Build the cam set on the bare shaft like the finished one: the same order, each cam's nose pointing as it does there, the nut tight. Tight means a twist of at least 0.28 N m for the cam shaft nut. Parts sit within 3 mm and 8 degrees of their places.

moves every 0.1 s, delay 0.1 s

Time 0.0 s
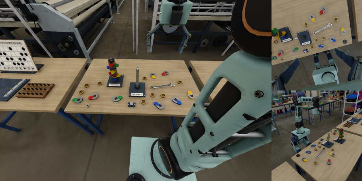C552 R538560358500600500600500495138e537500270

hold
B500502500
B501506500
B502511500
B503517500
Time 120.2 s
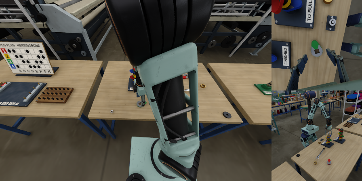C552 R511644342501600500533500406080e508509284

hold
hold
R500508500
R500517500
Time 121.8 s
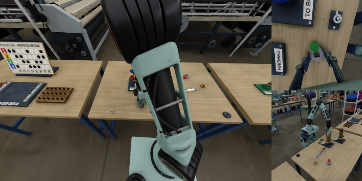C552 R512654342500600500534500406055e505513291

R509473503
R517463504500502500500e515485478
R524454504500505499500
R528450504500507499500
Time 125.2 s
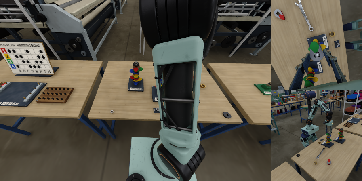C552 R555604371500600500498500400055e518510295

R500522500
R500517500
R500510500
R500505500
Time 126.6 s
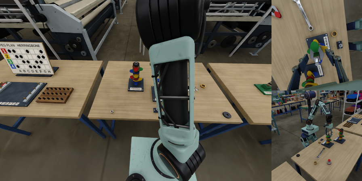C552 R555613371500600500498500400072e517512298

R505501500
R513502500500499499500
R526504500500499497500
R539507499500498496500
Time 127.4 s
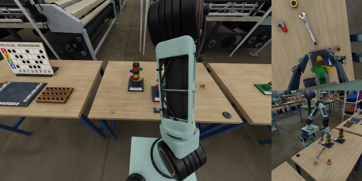C552 R585620371511599500504500400070e524517309

R559523513501494486496
R557523517502493485500
R557522517502493485500
R558521517502494485500
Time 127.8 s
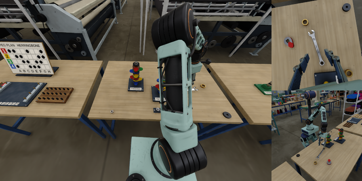C552 R611630378531595503513499401066e529527322

R559521518503495487500
R560521516503495490500
R558519514503496492500
R554518512502497493500
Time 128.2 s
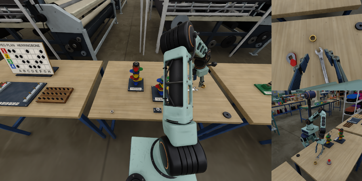C552 R636639384544589508520499402066e541538331

R544515510502498495500
R533511508
R521505505502499498500
R512503503
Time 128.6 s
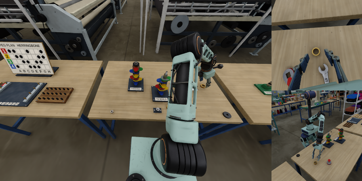C552 R651644387548587510521500402066e551545335

R505502502
hold
hold
hold
hold
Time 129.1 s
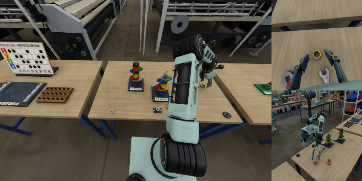C552 R653644388549587511522500402066e553547335

hold
R504506502
R507513504
R507518504
R504517502
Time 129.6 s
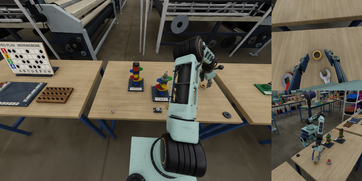C552 R655648389549587511522500402066e555550336

R501513501500500500500
R500508501500500500470
hold
hold
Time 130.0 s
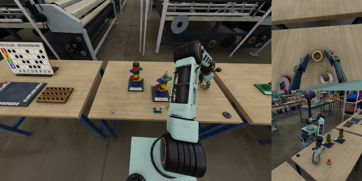C552 R656653389549587511522500402062e556553337

hold
hold
hold
R499499500
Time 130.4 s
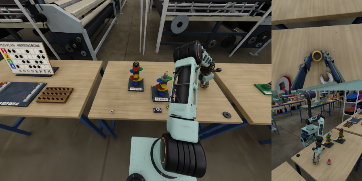C552 R656653389549587511522500402040e556553337

R498493499
R494485499
R483477498500499500500
R470472497e471476493
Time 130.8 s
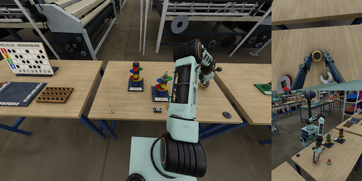C552 R653649389549587511522500402040e553548336

R459467496499497500500e463470488
R455464495499495500500e462467482
R455460493499493500500
R457457492499492500500
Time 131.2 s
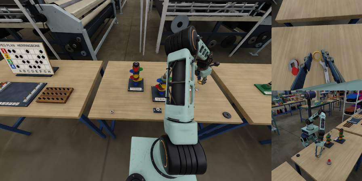C552 R636634387548586514528500404040e537533328

R457457491499492501500
R456459490499493501500
R454462489500494500500
R450464489500495500500
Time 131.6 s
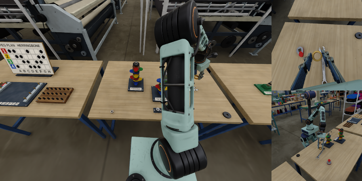C552 R617616383546587520539500408040e524518311

R448469489499496500500
R446472490499497500500
R446475490499498500500e471490464
R445476490499498500500
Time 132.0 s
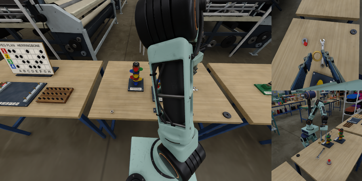C552 R594603378545586523545501411040e513511294

R443477490
R445480491
R454484492
R463487494
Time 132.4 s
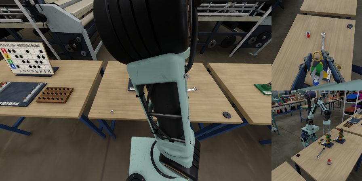C552 R573595374544587524546500411040e505509282

R474491496
R483494498
R491497500
R495498500
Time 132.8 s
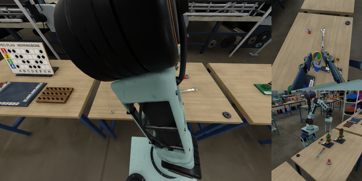C552 R560591372544587523546500411040e500510275

R498499500
hold
hold
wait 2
R493501498
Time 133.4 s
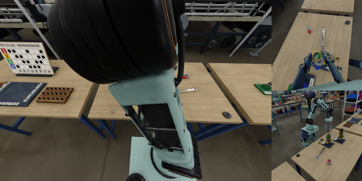C552 R560590372544587523546500411040e500510275

R487503497
R487509497
R492516499
R497519500
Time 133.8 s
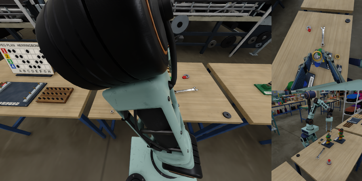C552 R555593371544587523546500411040e498510274

R499518499
R500515499
R500513500
R500516500
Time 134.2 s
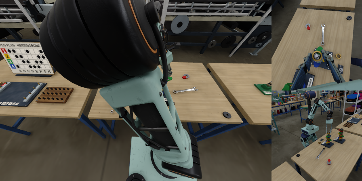C552 R555602371544587523546500411040e496512276

R500519500
R500516500
R500510500
R500506500
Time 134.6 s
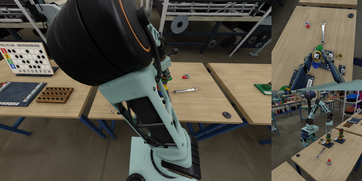C552 R555608371544587523546500411040e494514279

hold
R499501500
hold
hold
R500501500500499500517
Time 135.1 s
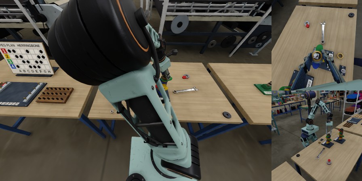C552 R555609371544587523546500411040e494514279

hold
R500501500500500500500
hold
hold
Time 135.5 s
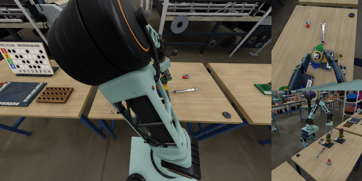C552 R555609371544587523546500411057e494514279

hold
R503498501
R509494505
R519492511
R530493518
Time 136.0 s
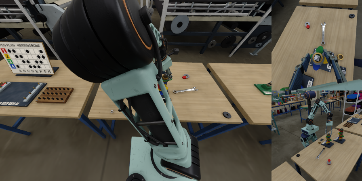C552 R557608372544587523546500411057e495514280

R540499526500499500500
R546507531
R547516534500499500519
R546524536501498500500
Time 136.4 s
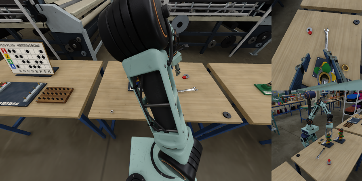C552 R575609384544587523547499412057e503515294

R545529535501498500520
R545530533
R544529532
R545530532
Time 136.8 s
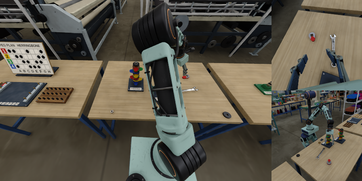C552 R597622400544587523548499412080e518527319

R546531531
R545532530502499500500
R542530529e535535528
R538528526501499500500e532536523
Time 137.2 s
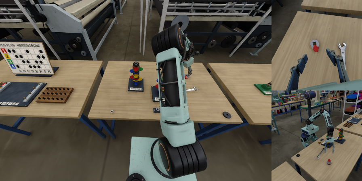C552 R616636414543587524548499413080e534542334

R530523521
R522517516
R514510511
R507506506
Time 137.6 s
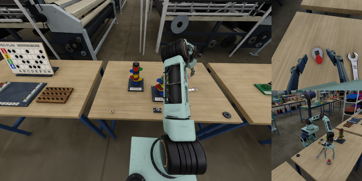C552 R626643420543587524549499413080e543552339

R503503503
R501501501
hold
hold
hold
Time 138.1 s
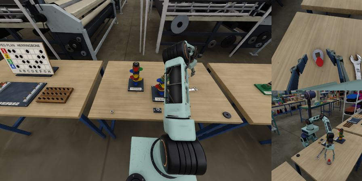C552 R628644421543587524549500413080e545554340

hold
R503507501500499500500
R505515502
R505520502500499500500
R503518501
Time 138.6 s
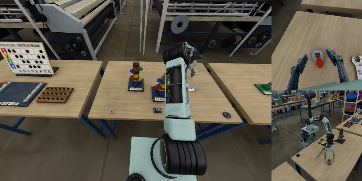C552 R629647422543587525550500413080e546556341

R501513500
R500508500500500500471
R500504500
hold
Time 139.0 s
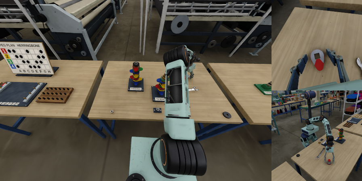C552 R629653422543587525550500414080e548559342

hold
hold
hold
R500499500
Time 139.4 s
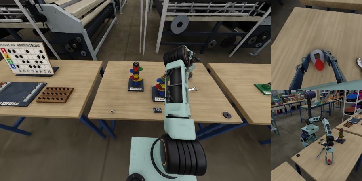C552 R629653422543587525550500414055e548559342

R498493499500499500500
R495485497500497500500
R486475491501493500500
R478468485500488500500
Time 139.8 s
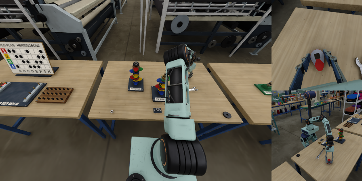C552 R628649421542587526553500415055e546552339

R469463479500484500500
R465462476499481500500
R462463473499480501500
R462463473499480501500
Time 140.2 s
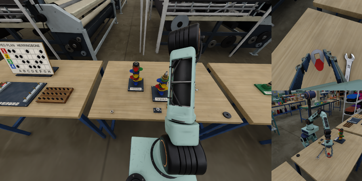C552 R614634412535586537573500431055e543528323

R462462471499482501500
R463463470499484500500
R461464470499485500500
R460464470499486501500
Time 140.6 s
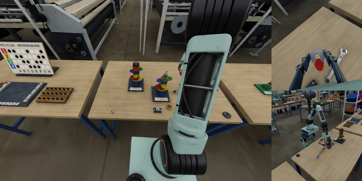C552 R600620400525586544587500450055e542514306

R458465471499485501500
R458466472500484501500
R458467471499484501500
R461468472499485500500
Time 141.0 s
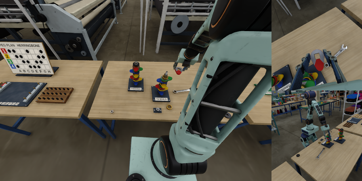C552 R582605388515586548596500471055e540503283

R466472477499486500500
R472477481500489501500
R481484488500492501500
R488490492499495500500
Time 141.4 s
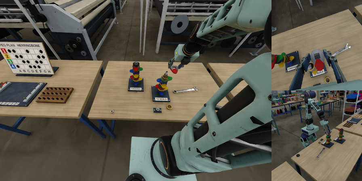C552 R566593376504586550600500493055e541499262

R494494496499497500500
R497497498
hold
R499499500
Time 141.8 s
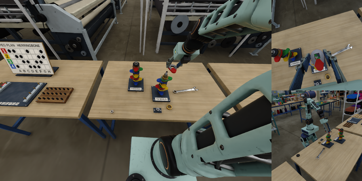C552 R563591374502587550600500497055e541499260

R500499500
hold
hold
hold
R493500496
